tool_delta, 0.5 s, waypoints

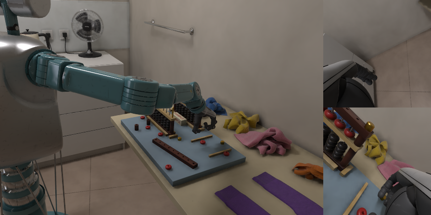R 193 508 916, -1 100 0, 88 1 48, 21, tips 17 22 107, 17 72 108, 7 44 74. L -641 561 1307, -8 99 -11, -60 -14 -79, 96, tips 15 12 123, 21 -106 124, 4 -106 125. Base. Camera 1385, 2 40 92, 100 -4 0

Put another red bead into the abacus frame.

R496501538500500500499t500500500i500500500m500500499 L500500500 B500500500
